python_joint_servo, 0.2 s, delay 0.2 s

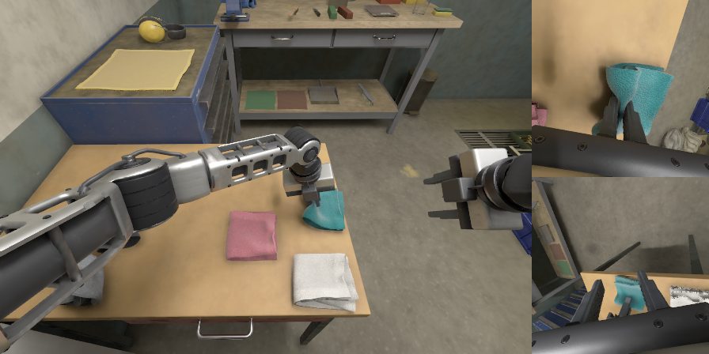R joints 83 89 -97 139 54 -63 -32, 376 -312 997, 50 0 -87, -87 -1 -50, 50. L joints 62 -7 -84 53 68 -66 -123, 476 -125 840, 4 -27 -96, -3 -96 27, 9. Torso joints 478. Base. Head 0 49. Camera 118 0 1348, 66 0 -75, 0 -100 0
right.servo_j([1.450, 1.546, -1.689, 2.418, 0.940, -1.108, -0.559])
right.gripper.move(0.050)
left.servo_j([1.085, -0.115, -1.458, 0.920, 1.195, -1.149, -2.154])
left.gripper.move(0.009)
torso.move(0.478)
base.move(0.000, 0.000, 0.000)
head.move(-0.001, 0.851)

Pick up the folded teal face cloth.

left.servo_j([1.183, -0.137, -1.449, 0.994, 1.189, -1.301, -2.049])
left.gripper.move(0.005)
head.move(-0.003, 0.853)
